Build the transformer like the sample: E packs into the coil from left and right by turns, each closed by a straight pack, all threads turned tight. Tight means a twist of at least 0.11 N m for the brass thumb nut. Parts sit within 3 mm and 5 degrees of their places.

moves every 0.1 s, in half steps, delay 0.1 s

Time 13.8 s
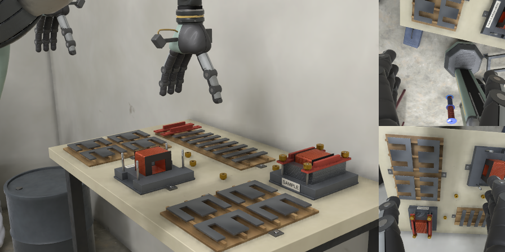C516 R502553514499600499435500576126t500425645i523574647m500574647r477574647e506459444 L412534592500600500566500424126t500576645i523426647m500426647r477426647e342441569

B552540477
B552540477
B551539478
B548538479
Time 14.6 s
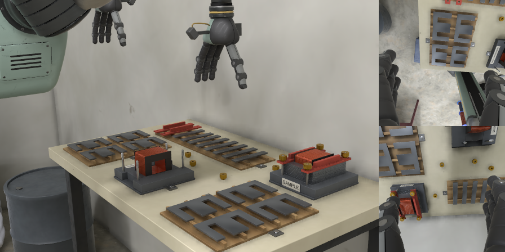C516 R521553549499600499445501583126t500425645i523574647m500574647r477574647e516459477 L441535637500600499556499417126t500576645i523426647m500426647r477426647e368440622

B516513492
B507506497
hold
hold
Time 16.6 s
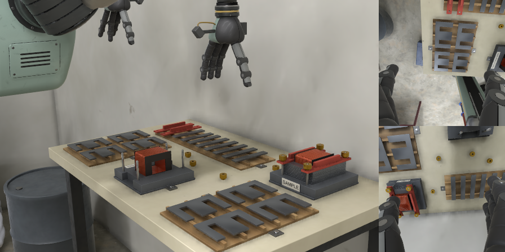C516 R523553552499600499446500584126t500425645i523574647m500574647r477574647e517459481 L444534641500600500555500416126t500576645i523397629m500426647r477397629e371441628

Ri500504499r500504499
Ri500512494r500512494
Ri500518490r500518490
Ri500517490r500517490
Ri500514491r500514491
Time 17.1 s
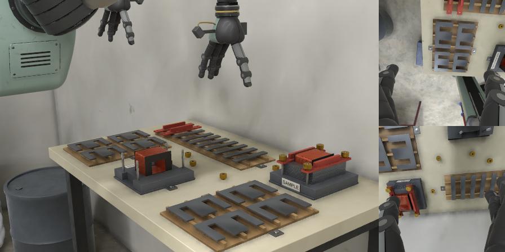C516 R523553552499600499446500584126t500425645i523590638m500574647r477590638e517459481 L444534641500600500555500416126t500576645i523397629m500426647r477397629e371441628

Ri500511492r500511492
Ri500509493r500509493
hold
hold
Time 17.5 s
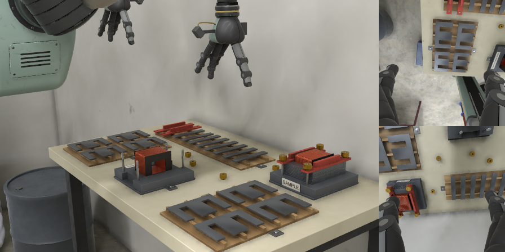C516 R523553552499600499446500584126t500424645i523603629m500574647r477603629e517459481 L444534641500600500555500416126t500576645i523397629m500426647r477397629e371441628

L498498499
L494498501500498500500
L490496505501494498500
L485496509499490497500
L479496515499488494500
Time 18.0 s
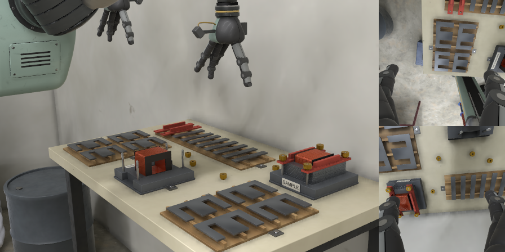C516 R523553552499600499446500584126t500424645i523603629m500574647r477603629e517459481 L443534642501600500557499418126t500576645i523397629m500426647r477397629e369441628

L474496519499486494500
L470496521499482494500e468508501
L467498522497480493500e465510499
L465500523497478493500e457518504
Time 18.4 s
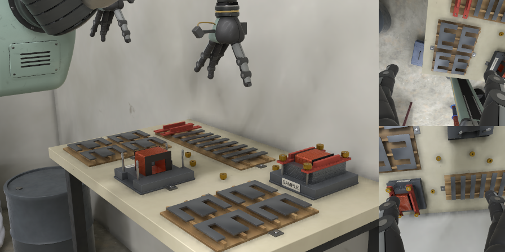C516 R522553552499600499446500584126t500424645i523603629m500574647r477603629e517459481 L437533647505600498566496425126t500576645i523397629m500426647r477397629e360444629

L460504522495476492500e454526506
L458510521494474491500e450530509
L458516518492472490500e448536507
L459522512489472491500
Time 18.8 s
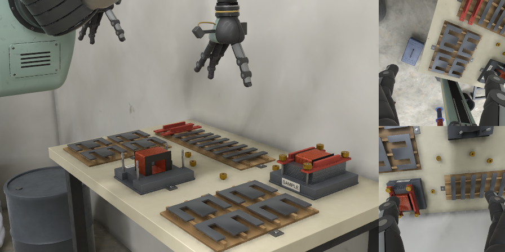C516 R523553552499600499446500584126t500424645i523603629m500574647r477603629e517459481 L429535652512599495579488439126t500576645i523397629m500426647r477397629e348451630

L462528507488472490500
L469532500486474491500
L476540492485474490500
L485544486480476490500
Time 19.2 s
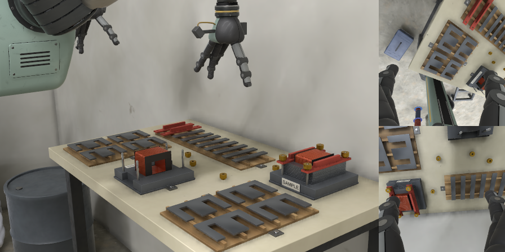C516 R522553552499600499446500584126t500424645i523603629m500574647r477603629e517459481 L422542654521597489588476458126t500576645i523397629m500426647r477397629e336465633

L495548478478478491500
R499500497 L505552470478480493500e483570515
L516552463478480493500e491580518
L526552459477480495500e502582520
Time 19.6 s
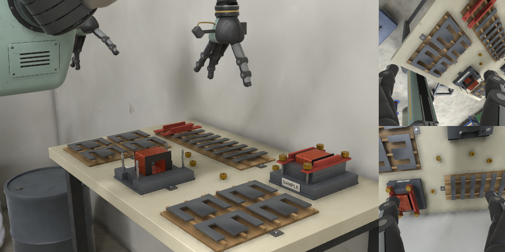C516 R522553552499600499446500584126t500424645i523603629m500574647r477603629e517459481 L422553649530593477591465478126t500576645i523397629m500426647r477397629e332481636

L533552455475480498500e511584524
L539548453476478501500e521576523
L543544451476478504500
L547542447477480507500
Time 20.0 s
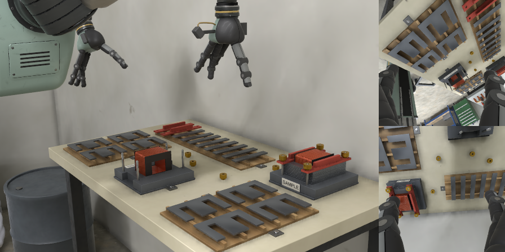C516 R523553552499600499446500584126t500424645i523603629m500574647r477603629e517459481 L430564639535587466593462500126t500576645i523397629m500426647r477397629e335497640

L551538445479482508500e544564523
L555534442482484510500e553548524
L556530441485486512500e561532524
L552526440486488515500e564528522
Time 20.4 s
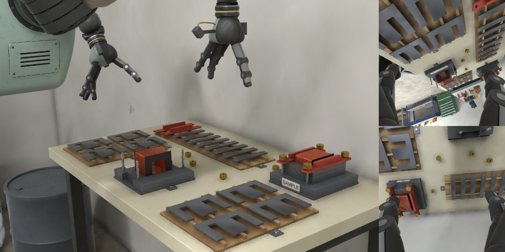C516 R523553552499600499446500584126t500424645i523603629m500574647r477603629e517459481 L442573628534584457594470518126t500576645i523397629m500426647r477397629e346507645

L549522441489490514500e567518521
L545520443492492516500e573510520
L540516447498492518500e572500517
L535514456501492517500e575492516
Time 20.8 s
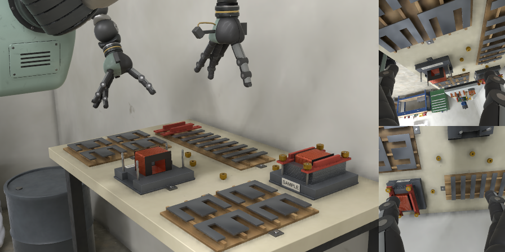C516 R523553552499600499446500584126t500424645i523603629m500574647r477603629e517459481 L453578616528584453595484526126t500576645i523397629m500426647r477397629e360509649

L530514460503492518500e571486511
L525512468507492519500e570478509
L519510477510492518500e568470508
L517508485513490517500e563468502
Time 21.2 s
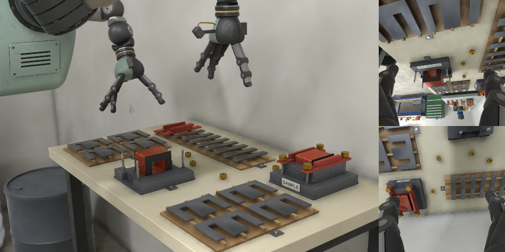C516 R523553552499600499446500584126t500424645i523603629m500574647r477603629e517459481 L459581608518589458595496532126t500576645i523397629m500426647r477397629e375504651

L511506493515490517500e561462501
L507506500516490515500e555458499
L506506506518490513500e549458498
L503502511517490511500e542456493
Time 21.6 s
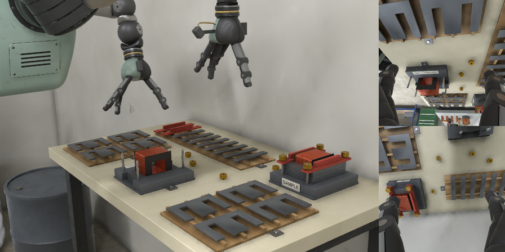C516 R523553552499600499446500584126t500424645i523603629m500574647r477603629e517459481 L461584608510595469592503539126t500576645i523397629m500426647r477397629e386496651

L501500517517490511500e540460492
L499498521518488509500e537462490
L498496522518488509500e532460490
L496494521516490508500e528464489
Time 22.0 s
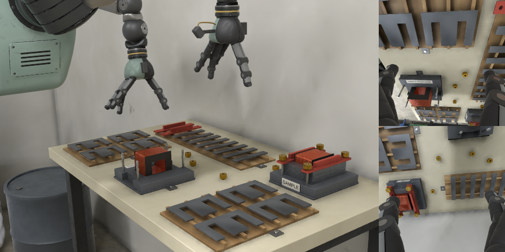C516 R523553552499600499446500584126t500424645i523603629m500574647r477603629e517459481 L461584613505598482588504547126t500576645i523397629m500426647r477397629e393487649

L496494521514492504500e524470489
L497494519512492503500e521472489
L497494517510494504500e517476492
L499494513508494503500e514482492
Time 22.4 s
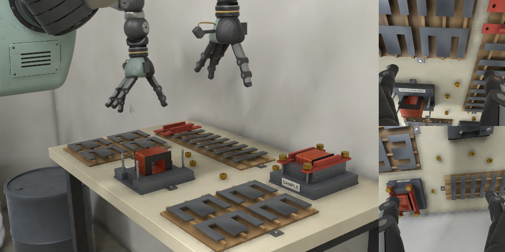C516 R523553552499600499446500584126t500424645i523603629m500574647r477603629e517459481 L461583618502600492585503553126t500576645i523397629m500426647r477397629e396481647

L498494511506496502500e510488495
L497496505504498500500
hold
L499498497502500501500
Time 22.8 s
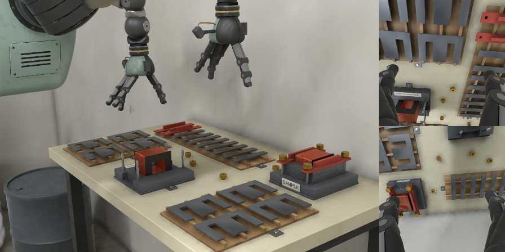C516 R523553552499600499446500584126t500424645i523603629m500574647r477603629e517459481 L460582620501600496583502555126t500576645i523397629m500426647r477397629e396479647

L499498497
hold
hold
hold
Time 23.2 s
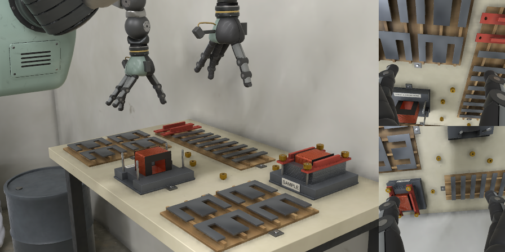C516 R523553552499600499446500584126t500424645i523603629m500574647r477603629e517459481 L460582620500600496583502555126t500576645i523397629m500426647r477397629e397479647

hold
L498496496
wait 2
R507498507501476498500t500501500 L499502497t500499500m500501500
R517498518505450496500t500502501m500497501 L499506497t500498501m500504501
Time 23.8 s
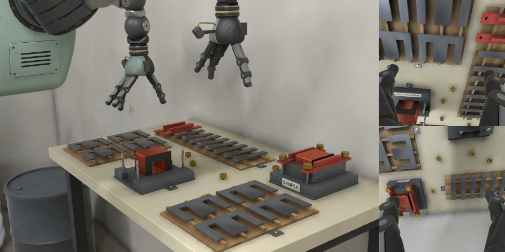C516 R523553553500600499440500580126t500425645i523603629m500574647r477603629e517458482 L460582620501600496583502555126t500575645i523397629m500426647r477397629e397479647

R524498529506430494500t500508503i500498502m500487504r500498502 L498512499t500492503i500502502m500514504r500502502
R528498534508420495500t500502501i500499500m500497501r500499500e490492520 L498516499t500498501i500501500m500503501r500501500
R531500536509414496500t500508502i500498502m500489503r500498502e490492520 L499520497t500493502i500502502m500510503r500502502
R533500535511414497500t500497498i500501499m500506497r500501499e494496517 L499524497t500502498i500498498m500494497r500498498
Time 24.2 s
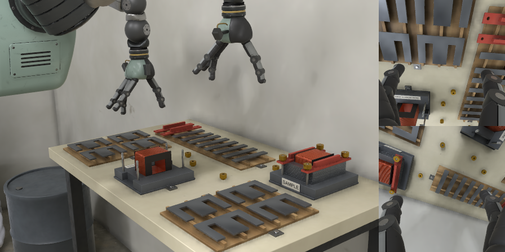C516 R530553560501600506406499535119t500429647i523600632m500566649r477600632e515457485 L460586620500600496583502555119t500571647i523400632m500434649r477400632e398481647

R534504533511414497500t500501500i500502498m500498500r500502498 L498528499t500503498
R533512535510412499500t500495498i500503497m500508497r500503497e503520525 L497534498i500497497m500492497r500497497
R533532535511416502500i500503497m500505498r500503497e509540534 L499536497
R531554534510422504500e517560541 L499538497i500497497r500497497
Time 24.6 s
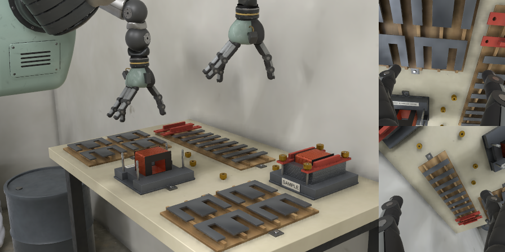C516 R537557568494599512404498471125t500428646i523600632m500570647r477600632e516460490 L460594620500600496583502555126t500573645i523400631m500428646r477400631e400485647

R521584523506448502500e519570538 L501534498
R511610512504474500500e522584533 L499534497
R504618505503490499500e521590523 L497530498
R503618502503494499500 L498524496
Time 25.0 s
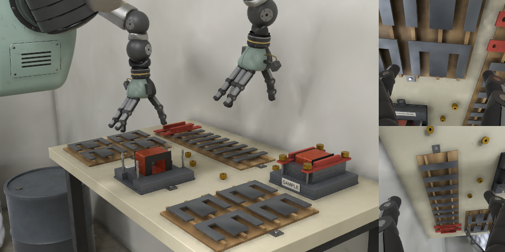C516 R541578572489599513415498447126t500426645i523600632m500572646r477600632e520477497 L460601620500600496583502555126t500574645i523400631m500428646r477400631e402489647

R502618501 L499518497
R503610502501498498500e501590529 L498516499
R501586503501498498500 L498512499e498520503
R500558500 L499506497e498522503
